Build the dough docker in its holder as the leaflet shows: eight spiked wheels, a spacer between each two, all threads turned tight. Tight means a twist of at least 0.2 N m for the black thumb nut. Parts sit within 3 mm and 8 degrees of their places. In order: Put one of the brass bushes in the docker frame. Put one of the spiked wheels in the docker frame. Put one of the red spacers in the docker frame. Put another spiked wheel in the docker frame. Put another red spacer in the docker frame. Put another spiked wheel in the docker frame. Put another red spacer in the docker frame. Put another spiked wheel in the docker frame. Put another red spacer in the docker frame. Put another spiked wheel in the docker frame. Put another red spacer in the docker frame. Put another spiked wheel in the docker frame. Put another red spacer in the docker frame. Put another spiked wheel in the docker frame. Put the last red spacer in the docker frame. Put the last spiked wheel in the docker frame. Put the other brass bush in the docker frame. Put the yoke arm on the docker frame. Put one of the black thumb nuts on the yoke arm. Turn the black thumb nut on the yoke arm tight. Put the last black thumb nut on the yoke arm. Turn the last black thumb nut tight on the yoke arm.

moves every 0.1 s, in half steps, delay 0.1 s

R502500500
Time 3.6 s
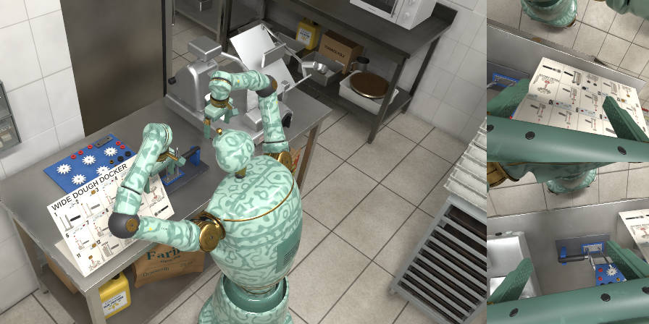C545 R507794581500600500441500419110e552771627 L460804519500600501441501419110e442787459

R502494498 L502494498
R504482497e507482493 L504482497e513480492
R505468495e515466490 L505468495e520460487
R507454495502500502500e518452485 L507454495502500502500e524448484
R506446497e519448481 L506444497e530438485
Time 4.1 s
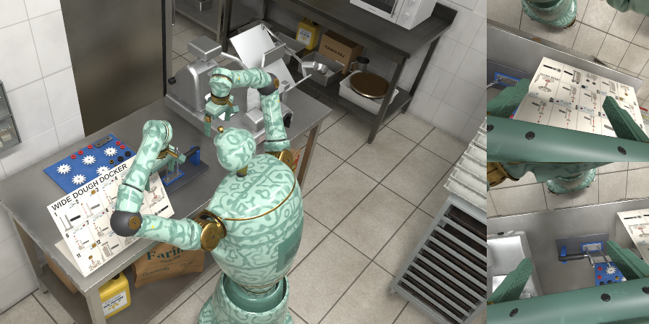C545 R508786580499600501441500419110e555765625 L461797518499600502441501419110e446780457

R502444500e519448479 L502444500e543428479
R500450500e516452484 L500452500e541430480
R500456500e512454488 L502456500e532438485
R500456500e512454488 L500456500e530438487
R500454500e512452486 L500454500e530440487
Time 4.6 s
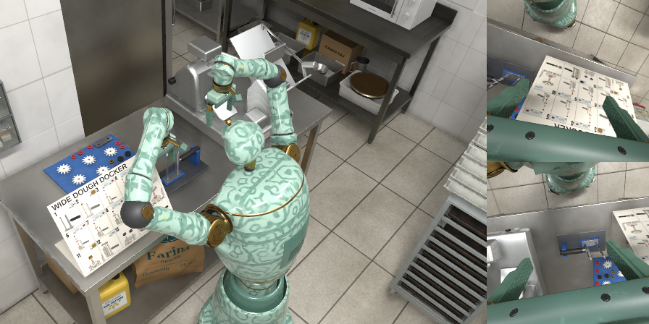C545 R508774580499600501441500419110e559752620 L461785518499600501441501419110e455762453

R500454500e512452486 L506452497500500502500e527442488
R500456500e512454488 L513446490503500504500e522446487
R498454502e510454488 L516442487503500506500e522448483
R498458502e509456491 L516446487503500504500e520452483
R498470502498500500500e506462497 L513458490503500504500e512458486
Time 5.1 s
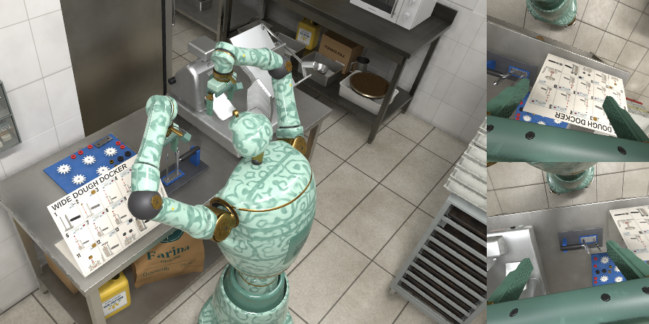C545 R508763580499600501441500419110e562739617 L464772516497600503441501419110e462748450

R496486503e502478500 L507478495e504476489
hold
hold
hold
hold
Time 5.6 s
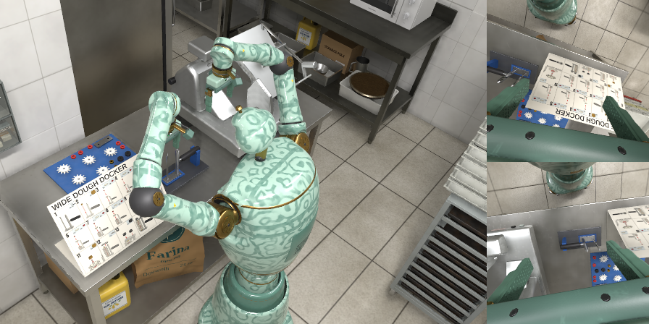C545 R507761581500600500441500419110e562737617 L464769516496600504441501419110e462745448

hold
B500500498
B499501492
B499501485
B498502477
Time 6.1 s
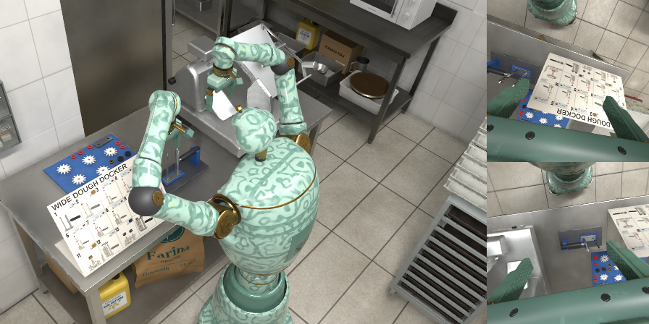C545 R509761582499600500439500421110e564736617 L465769518496600504439501421110e461745450

L502498500 B497503469
B497504461
B497504454
B496504447
B495505441
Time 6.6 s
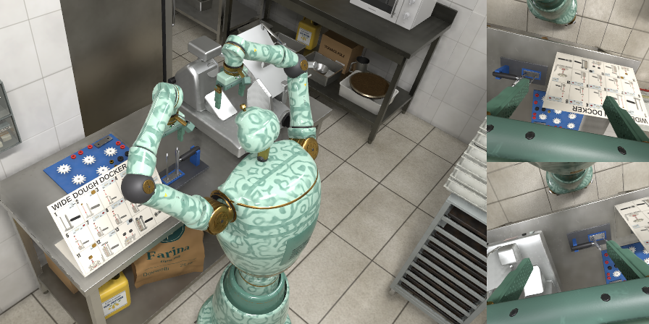C545 R519761586499600500428500430110e580736613 L466769530496600505428501430110e453745463

B494506435
B494506430
B494507425
B494507421
B494507418
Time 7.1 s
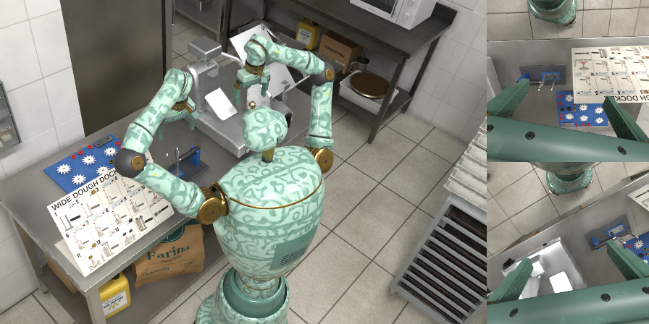C545 R542761590499600500412500453110e605736601 L475769551498600505411501454110e444745489

B494508416
B493508414
B493508413
B493508412
B493508413
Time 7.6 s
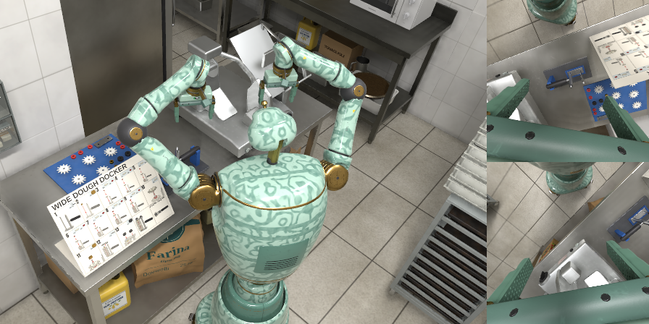C545 R567761588499600500401499483110e629736578 L491769571500600506401501483110e442745521

B493508414
B494508416
B494507419
B494507423
B494506427
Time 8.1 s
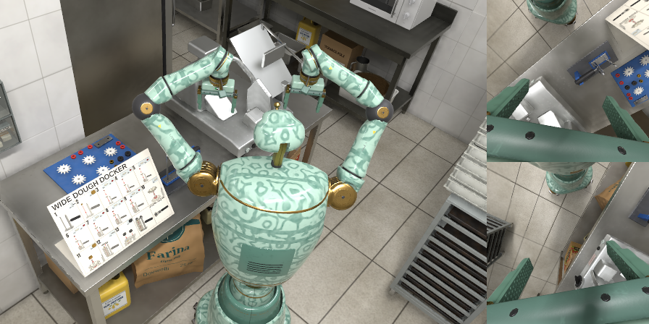C545 R586761579499600501400499510110e646736550 L509769584501600506401500510110e449745552

B495506432
B495506437
B495505443
B496504449
B497504456
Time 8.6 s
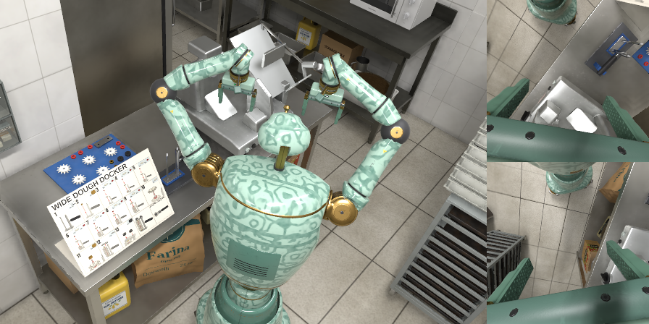C545 R600761569500600501405499531110e652736528 L526769590502600505405501532110e461745572

B497503464
B497502472
B498502479
B499502487
hold
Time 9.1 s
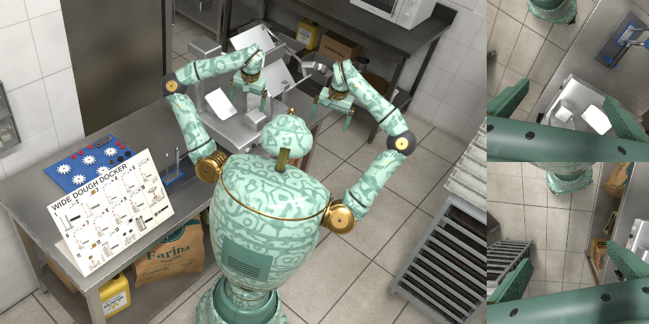C545 R606761563500600501409499540110e653736517 L533769591503600505409500541110e467745580

hold
hold
hold
R500500500 L500500500
R500510502e502510502 L500510502e501514508
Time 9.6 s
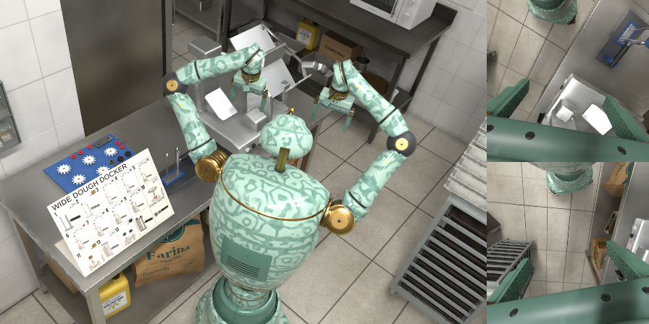C545 R606761563500600501409499540110e653736517 L533769591503600505409501541110e467745580

R500520502e505520505 L500520502e505532521
R500522500e505524505 L500522500e506538525
R500512498e502514500 L500512498e505524518
hold
L499498494
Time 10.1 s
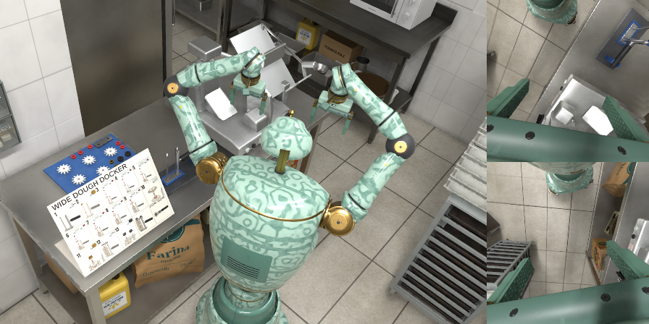C545 R606765563500600501409500540110e653740518 L533773592503600505409501541110e468751584

hold
R500500500
hold
L510484499502506490500e501506508
L522466499505512479500e505512518
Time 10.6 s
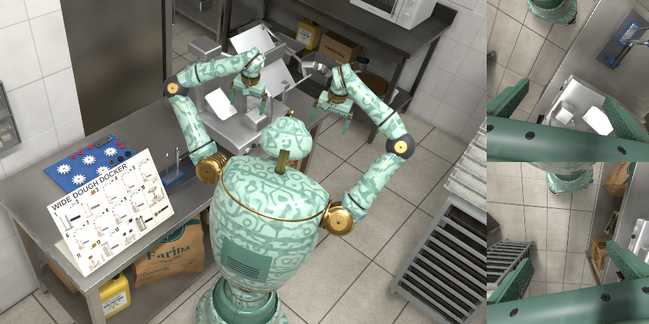C545 R606765563500600501409500540110e653740518 L534772591505600506409502542110e468751585

L530454500506516469500
L532448499507516465500
L532444495509516464500e500514514
L529442492511514464500e503516518
L525442488511514464500
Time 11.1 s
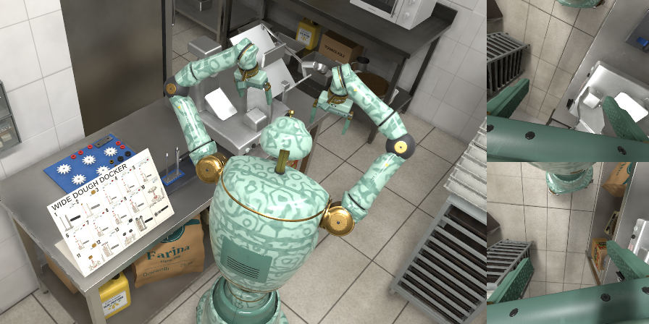C545 R606765563500600501409500540110e653740518 L543757591538592511422526557110e468755589

L522440487511512464500
L520440483513512464500e499512510
L519440479515510461500e502516514
L518440473515510461500
L516440469515510461500
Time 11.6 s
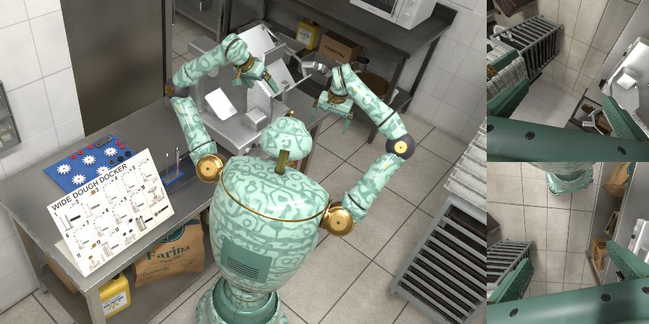C545 R606765563500600501409499540110e653740518 L547743586564575516437540567110e468757591

L515440463515508463500
L512442460515508463500
L511442454515508463500
L509444450515508461500
L506444445515510461500
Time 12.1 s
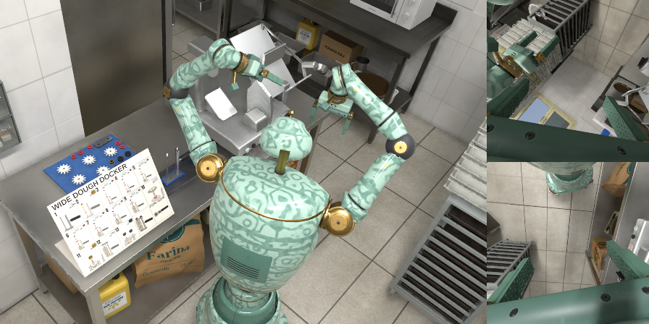C545 R606765563500600501409500540110e653740518 L551727576586547520457547577110e467758591

L501446441513510462500
L499448436513512464500
L496450432513514464500
L491452428513514464500
L487456427513516464500
